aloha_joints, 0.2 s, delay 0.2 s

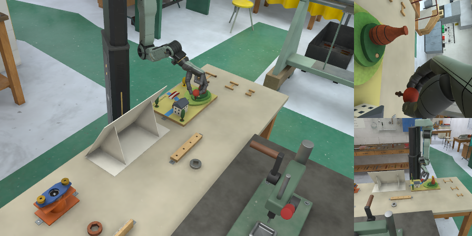R joints 79 -6 130 19 -74 -75, 222 -453 145, -17 -63 -76, 97 -25 -1, 29, tips 20 31 149, 31 80 150, 8 80 150, -13 52 68. Torso joints 720. Base. Camera -468 -1776 1121, 32 72 -62, 93 -35 8
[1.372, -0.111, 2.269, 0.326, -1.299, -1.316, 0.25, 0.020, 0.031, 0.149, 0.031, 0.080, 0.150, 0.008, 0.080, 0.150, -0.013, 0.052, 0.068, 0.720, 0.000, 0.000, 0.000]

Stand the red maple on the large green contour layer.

[1.461, -0.279, 2.336, 0.583, -1.356, -1.645, 0.13, 0.022, 0.051, 0.143, 0.030, 0.070, 0.147, 0.008, 0.069, 0.147, -0.013, 0.052, 0.068, 0.720, 0.000, 0.000, 0.000]
